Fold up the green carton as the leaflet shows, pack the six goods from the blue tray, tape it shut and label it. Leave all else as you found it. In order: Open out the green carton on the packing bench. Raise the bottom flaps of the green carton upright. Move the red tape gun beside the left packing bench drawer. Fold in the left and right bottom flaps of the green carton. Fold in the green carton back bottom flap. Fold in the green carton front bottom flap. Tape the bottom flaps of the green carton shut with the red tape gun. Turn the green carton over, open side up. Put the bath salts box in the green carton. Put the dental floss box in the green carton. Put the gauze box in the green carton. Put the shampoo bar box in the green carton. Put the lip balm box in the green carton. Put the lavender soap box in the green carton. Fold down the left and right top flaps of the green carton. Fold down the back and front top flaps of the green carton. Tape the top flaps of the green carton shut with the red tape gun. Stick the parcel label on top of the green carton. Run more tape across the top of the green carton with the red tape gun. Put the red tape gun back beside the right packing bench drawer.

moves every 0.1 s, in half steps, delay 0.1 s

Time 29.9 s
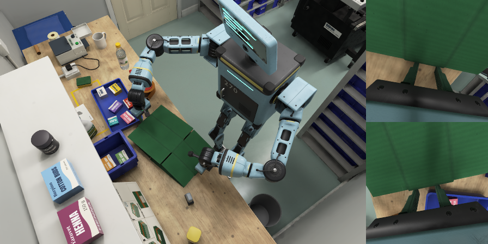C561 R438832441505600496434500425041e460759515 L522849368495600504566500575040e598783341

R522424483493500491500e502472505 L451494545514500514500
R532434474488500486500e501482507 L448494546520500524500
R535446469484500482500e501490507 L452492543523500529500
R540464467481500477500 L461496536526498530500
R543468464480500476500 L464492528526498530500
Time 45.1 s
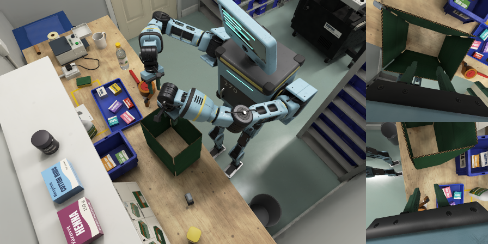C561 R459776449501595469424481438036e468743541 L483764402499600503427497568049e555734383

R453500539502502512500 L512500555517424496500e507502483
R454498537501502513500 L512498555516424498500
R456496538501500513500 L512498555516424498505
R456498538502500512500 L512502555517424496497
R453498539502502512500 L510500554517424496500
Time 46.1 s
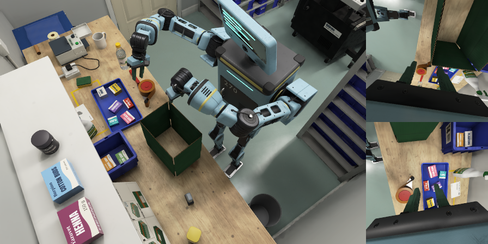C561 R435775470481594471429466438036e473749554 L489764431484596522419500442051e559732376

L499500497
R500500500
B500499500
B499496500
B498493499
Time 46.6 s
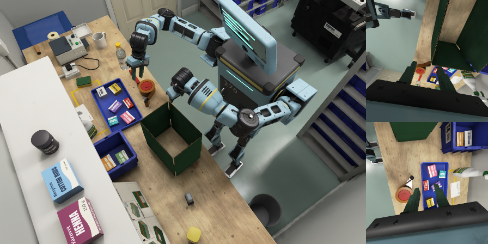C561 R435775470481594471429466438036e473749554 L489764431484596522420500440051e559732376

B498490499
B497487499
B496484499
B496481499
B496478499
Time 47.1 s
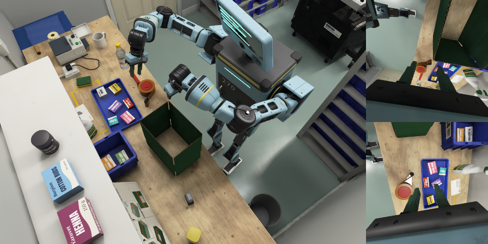C561 R432775476480594471429466438036e470748560 L486764436484596522419500441051e556732381

B495475498
B494473498
B494471498
B494470498
B493468498
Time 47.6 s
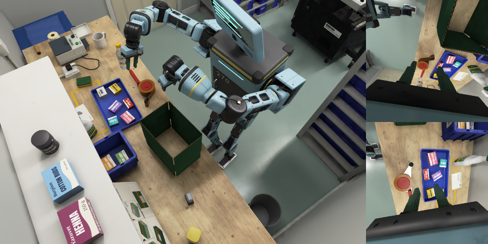C561 R425775489480594471429466438036e464748573 L478764449484596522419500441051e548732394

B492466498
B492464497
B492463497
B492462497
B492462498
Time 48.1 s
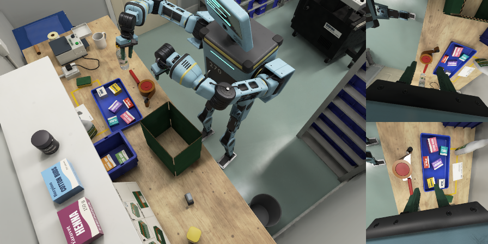C561 R416775508480594471428466439036e455748591 L469764468484596522418500442051e538732411

B492461498
B492461497
B492461497
B492462497
B492462498
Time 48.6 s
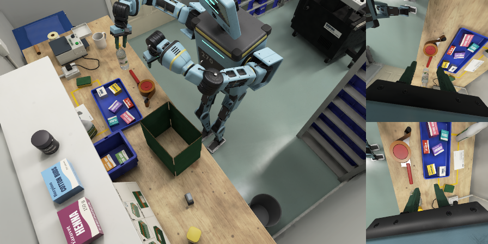C561 R405775529480594472428466440036e446748611 L458764488484596522418500443051e527732431

B492463498
B492464498
B492465497
B493467497
B494469498
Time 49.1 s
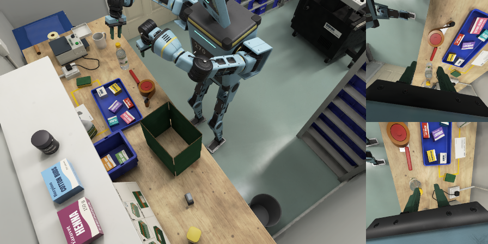C561 R396775548479594472427466441036e437748631 L448764507485596522417500444051e517732450

B494471498
B494473498
B494476498
B495478499
B496481499
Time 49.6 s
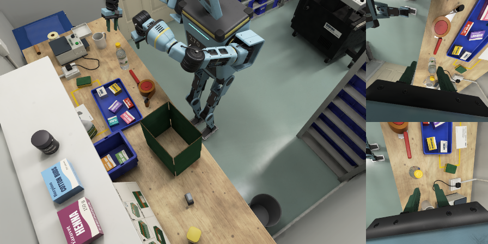C561 R389775564479594472427466441036e431748646 L441764522485596522417500444051e509732464

B497483499
B497486499
B498489499
B499493499
B499496500
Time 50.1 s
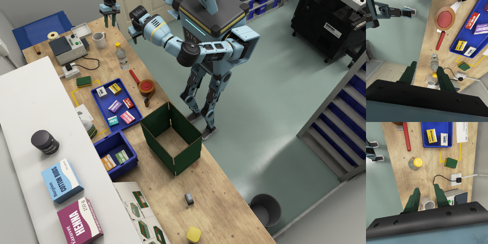C561 R385775573479594472426466441036e427749654 L437764530485596523417500445051e504732472

hold
hold
hold
hold
L479550487
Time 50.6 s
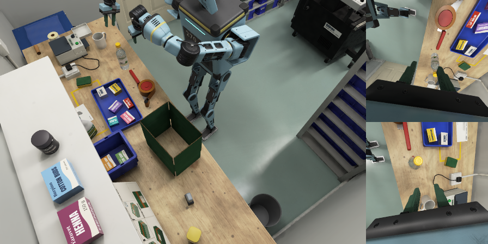C561 R385775573479594472426466441036e427748655 L437764531485596523417500445051e504732473

L461598475
L452620469
L452616469
L456616471e485560505
L457616473e487558510
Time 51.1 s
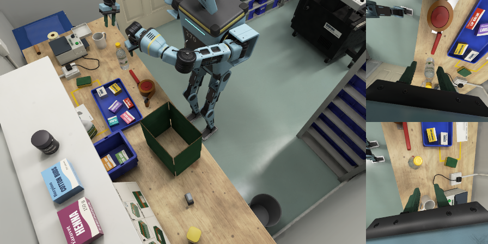C561 R384775573479594472426466441036e427749655 L427787525485596523417500445051e500746472

L466620477e490564509
L477624482500498500500e492568508
L488626486e498568504
L497618492e503564503
L502574496e504540502
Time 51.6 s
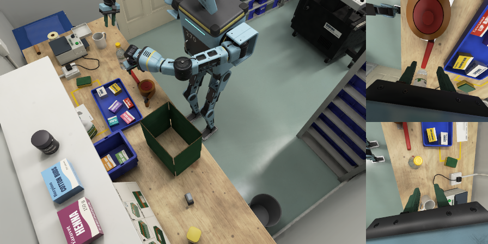C561 R384775573479594472426466441036e427749655 L419821520485596523417501444051e498763474

hold
hold
hold
L494546508500502500500
L491586516500504500500
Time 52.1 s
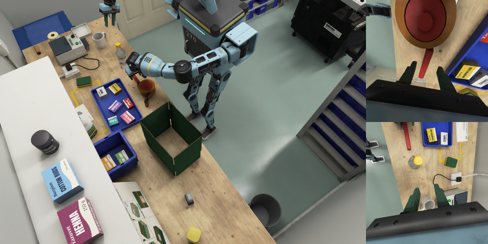C561 R385775573479594472426466441036e427749655 L420830519485596523417500444051e498768475

L493588517
L495560507
L500532500
hold
L500500500
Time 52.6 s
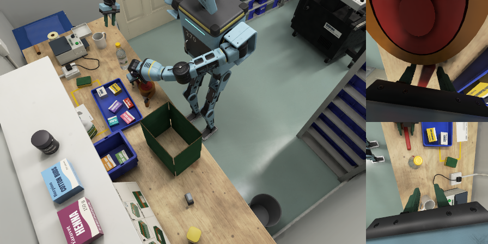C561 R384775573479594472426466441036e427749655 L418847522485596523416500446051e497779482

L499500502500500500460
L499500502500500500460
L500500500500500500460
L500500500500500500468
hold
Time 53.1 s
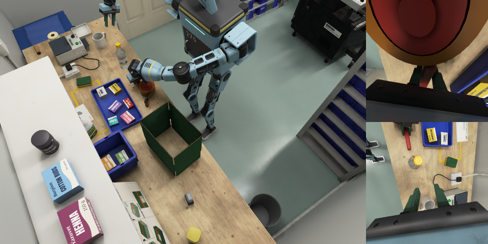C561 R384775573479594472426466441036e427749655 L418847522485596523416500446022e497779482

hold
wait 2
L503442499500502500500e501464483
L510392496500504500500e503434462
L544396482498516499500e521436435
L583436472501530498500e541464411
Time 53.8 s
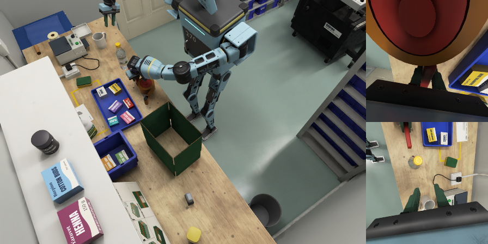C561 R384774573479594472426466441036e427748655 L419836521484596523415499447022e497772477

L606462460501538498500e559480401
L621482453499544497500e569490403
L630494452499546497500e574496410
L632498453499546497500e580496418
L630498452498548499500e584494429
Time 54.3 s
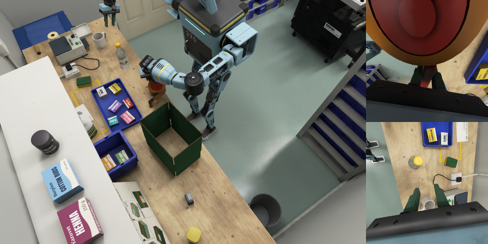C561 R384775573479594472426466441036e427749655 L447827511493596528402499480022e514767451

L629498450496548498500e585494436
L629498450497546497500e588494444
L631498451499546497500e592492450
L631498451498548499500e598490456
L629500450496548498500e602492462
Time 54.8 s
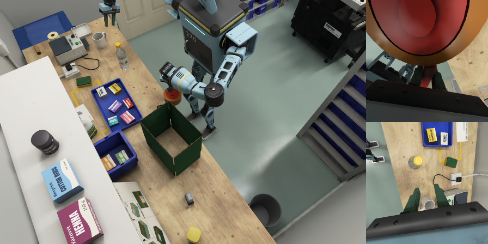C561 R384774573479594472426466441036e427749655 L482827498506596528403499523022e539766434

L625498444496546498500e608490469
L624498437498546499500e618490478
L619498428498546499500e625490485
L614498420496544500500e629488497
L611498416496544500500e631488507
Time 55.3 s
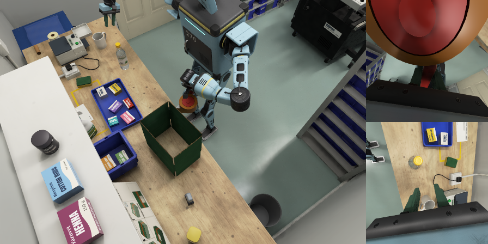C561 R384775573479594472426466441036e427748655 L516827482517596523422499562022e571764426

L611496416497544501500e634490521
L611498416498544499500e631494533
L611498416496544500500e630494546
L611498416496546500500
L611498416497546501500
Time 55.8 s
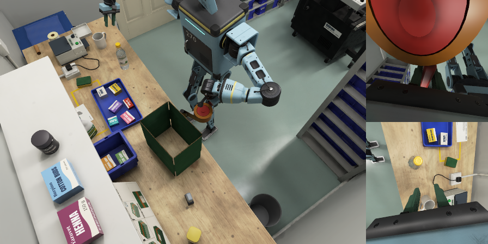C561 R384774573479594472426466441036e427748655 L546827459524596514454499589022e607762433

L609496415497544501500
L606498416496542500500
L573498444496528500500
L529496477497512501500
hold
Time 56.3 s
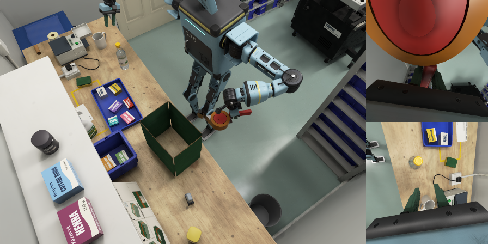C561 R385774573479594472426466441036e427749655 L573828439528596504489499599022e633761451

hold
hold
hold
L500498500
L500498500498500504500 B501503499
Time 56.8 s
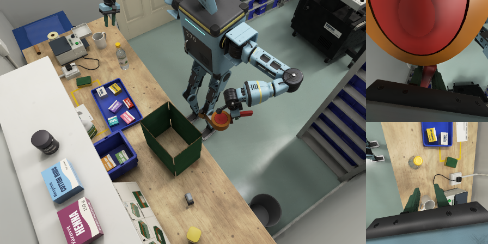C561 R385775573479594472426466441036e427749655 L573827439528596503491500600022e633761451

B501506498
B502510497
B503513496
B504516495
B504519494
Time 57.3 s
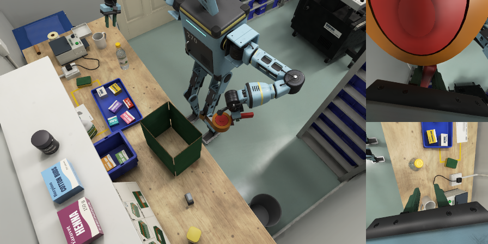C561 R386775571479594472426466442036e429749652 L574827435528596502491500600022e634760447

L498498499 B504523493
B505526491
B506528491
B507530490
B507532490
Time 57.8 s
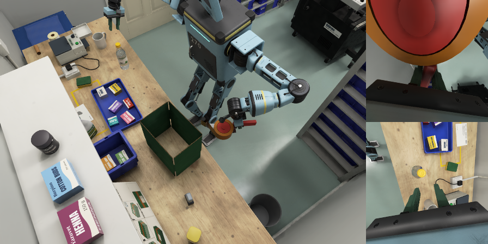C561 R393774564478594473424466444036e438749644 L577827422528596502494500600022e637760432

B508533489
B508535489
B508537488
B508538488
B508538487
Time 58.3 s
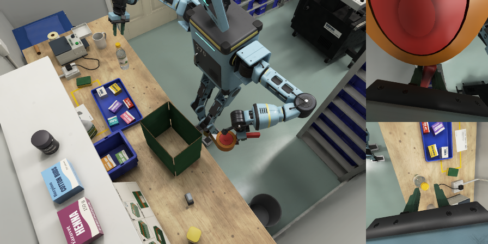C561 R401775552477594474422466448036e450749630 L579827403528596500499500600022e639760411

B508538487
B509538487
B509538488
B508538488
B508537488
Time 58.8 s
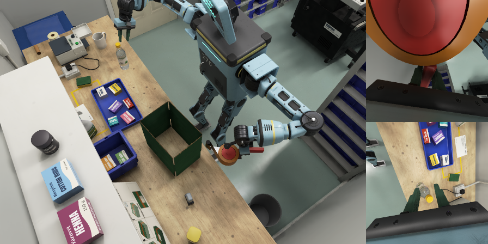C561 R410775539476594475419466451036e462749615 L580827382528596499503500600022e641760386

B508535489
B507533489
B507531490
B506529491
B506527491
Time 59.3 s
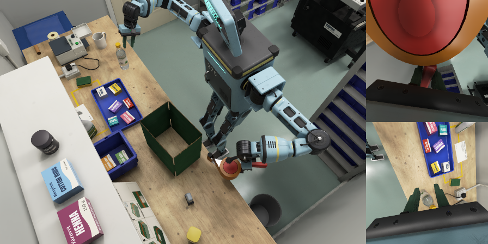C561 R418775527475594476417466455036e473749600 L581827362528596498508500600022e642761365

B505525492
B505522493
B504518494
B503515495
B502512496
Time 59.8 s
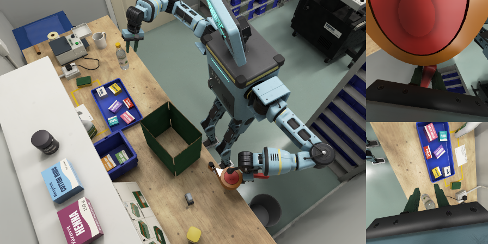C561 R423774518474594477416466457036e480749590 L581828349528596497511500599022e642760350

B502509497
B501505498
hold
hold
hold
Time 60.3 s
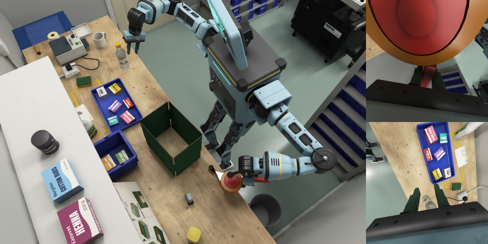C561 R424775516474594477416466458036e482749587 L581828345528596497512500599022e642761345

hold
hold
L450498470
L400502443
L386518435
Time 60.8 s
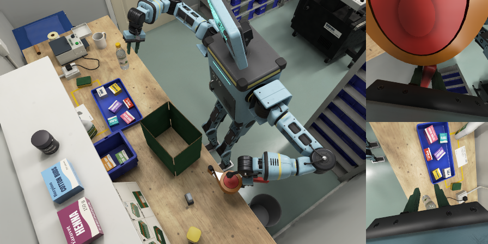C561 R424774516474594477416466458036e482749587 L577827343527596497511500599022e638761343

L402540444
L442568467
L480586490
L498572499
L498542499
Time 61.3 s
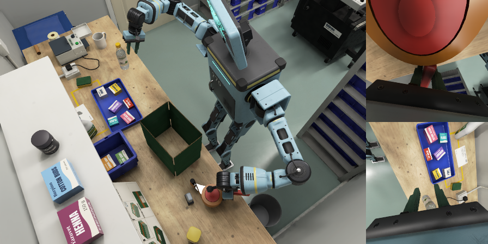C561 R424775516474594477416466458036e482749587 L557842331528596497511500599022e615765333

L498518499
L500508500499498502530
hold
L502502501502500501500
hold
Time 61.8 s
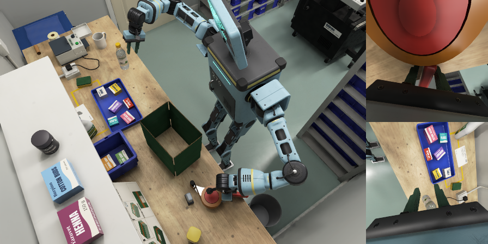C561 R424775516474594477416466458036e482749587 L557848331528596496511501599044e614766333

hold
hold
R500486500 L499444502
R500474500 L500386500
R502468501 L500362500
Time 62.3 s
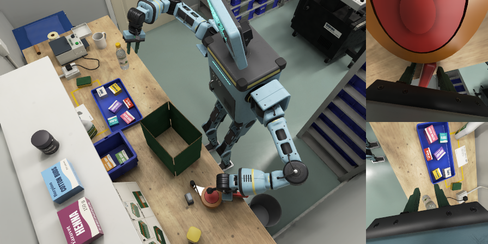C561 R424774516474594477416466458036e482748587 L557844331527596497511500599052e615765333

R503470499500500500503 L501366503500502500503
R506472485501506498500 L494368504503504503500
R515476465502514496511 L484376508506506507488
R534486430501528492500 L466406518510514517500
R550496400500542489510e461458438 L452440528515522526485
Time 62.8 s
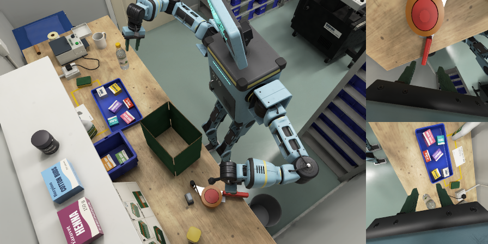C561 R426766512474594479413468462050e479745583 L555807332523597498514499599050e620760335

R557504383501548487500e456454423 L444462531517524531500
R558504381502548486510e456452408 L441470532517524531493
R559506384500548485500e460456399 L442472534517526531500
R559504384499548487510e467456391 L442472534517526533493e498490499
R559506384499548487500e475458383 L444470535517524533500
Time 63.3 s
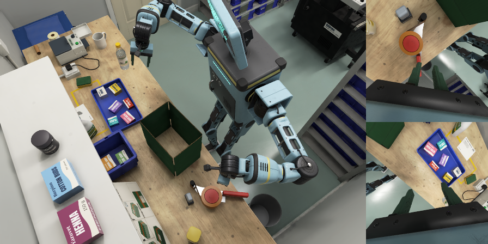C561 R441766482479597490402479502070e468733561 L540796341497599511537491592028e618758334

R558504381499548487510e484462378 L444470535517524533493
R558504381499548487500e493468376 L444472535517524533500
R560506382499548487510e502474375 L445470533517524533494
R560506382499548487500 L445468533517524533500
R560508382500548485510 L446470536517524531493
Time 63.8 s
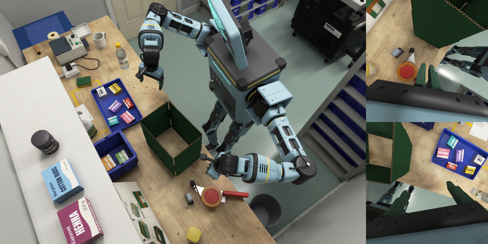C561 R457767449489599497411491546100e465723528 L525788351473591530560492579007e615756333

R560510382499546487500 L445472538517524531500
R554522390500542489500e530504391 L447482539516522528500
R538556425499526493500e516518424 L456508538509514519500
R522580464499510497500e497532466 L466530536503506508500
R506558490e491526490 L479524524501500503500
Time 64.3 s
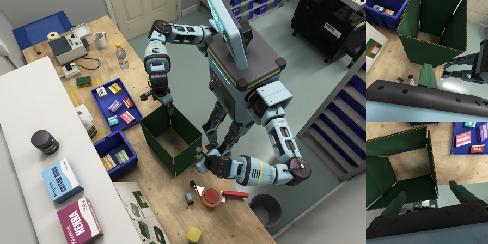C561 R473774420500600501435499576110e470724497 L511783361459577549576499565000e609757332

Re496508500 L492508510
R500498500
R502502501
hold
hold
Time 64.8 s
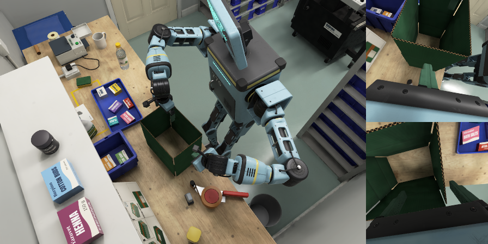C561 R474782419500600500435500576110e469727496 L508787364458577549576500565000e608758332

R497500501
R497500501
L500500500
hold
hold
R508510486 L478502526
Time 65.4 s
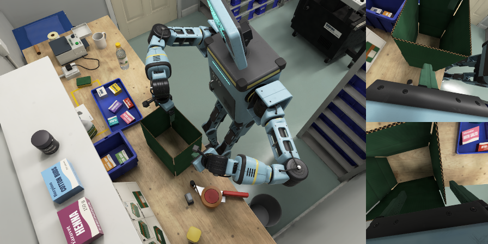C561 R473782419500600500435500576110e469727496 L508787364458577549576500565000e608758332

R520520472500502500500 L460504550
R532524459 L452510558
R540522452 L452514554e444494498
R542528450 L457530551
R538540455 L461544547
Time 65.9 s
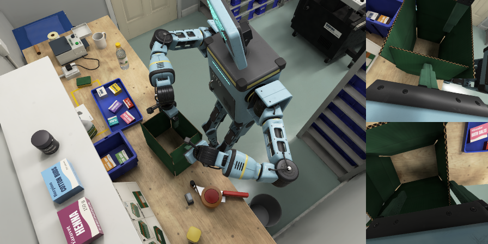C561 R479786411499600501436499577110e472729488 L499789375459577549576500565000e597757331

R531552463 L472558536
R523562471e510528472 L479562524
R515566480e504528480 L490554513
R517564481e497532486 L497542507501502498514
R504540491 L508492480504500502500
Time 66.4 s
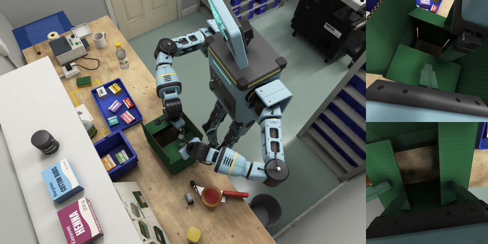C561 R486800403498600501436498577110e477736478 L493800383458577549576501565000e589760331

R501508498 L523438451505500504530
L526418433505500504500
R502504501 L519422428505500504517
L501428425505500504500e511480500
L482432423505500504500
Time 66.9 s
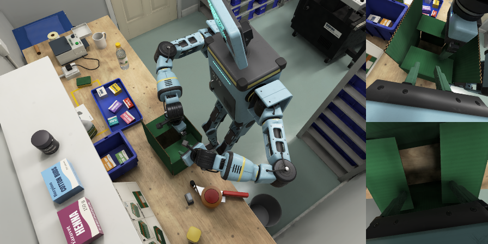C561 R487804402499600500436499577110e476738478 L497787370456574552576500565043e597758331

L454438433
L436448450
L452472474
L482492492
L498500499
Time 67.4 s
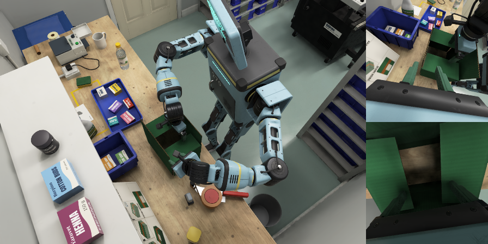C561 R487804402500600500436500577110e476738478 L486772355455572553576500564043e586754332

L500500500500500500500
hold
hold
hold
hold
L479510509500510500500
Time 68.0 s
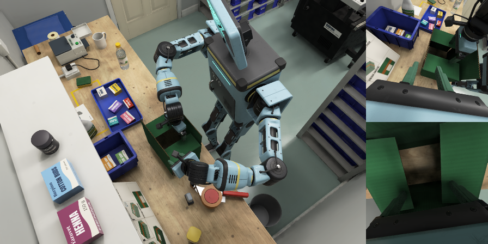C561 R487804402500600500436500577110e476738478 L486772355455572553576500564043e585754332

L460520518500518500500
L461534527
L470540531500504500500e476506505
L475544533
L477540534
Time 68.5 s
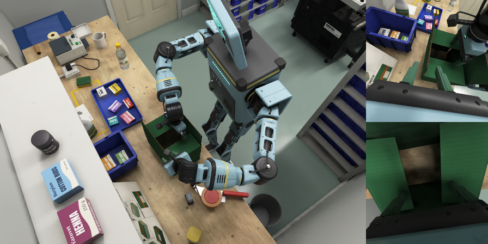C561 R487804402500600500436500577110e476738478 L478779360460572557582499558043e576756333

L485528520
hold
hold
L501500498500500500460
L500500500500500500460
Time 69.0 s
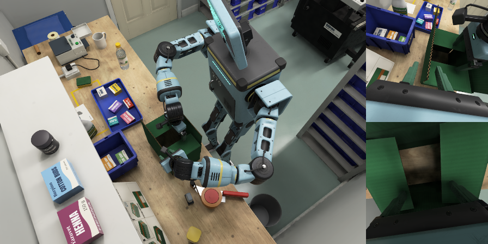C561 R487804402500600500436500577110e476738478 L475785365460572557582500557043e574757334

L500500500500500500462
L500500500
hold
hold
L500500500497500503500
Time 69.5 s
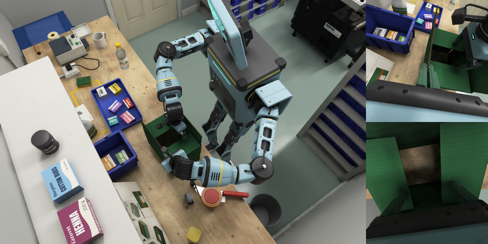C561 R487804402499600500436500577110e476738478 L476785365460572557582499557003e574757334

L507502503490500513500
L514504508481500525500
L518506510476500531500
L518508510476500531500
L516510509476500531500
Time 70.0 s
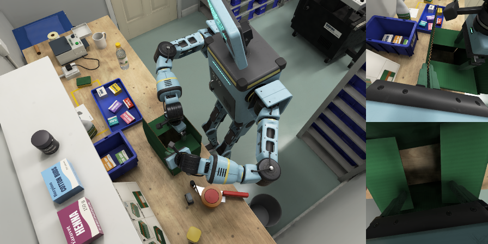C561 R487804402499600500436500577110e476738478 L478785367449571549580519557003e582758332

L516512509476500531500
L514514508475500533500
L514516508475498533500
L515516506475498533500e549502501
L513516505477500529500
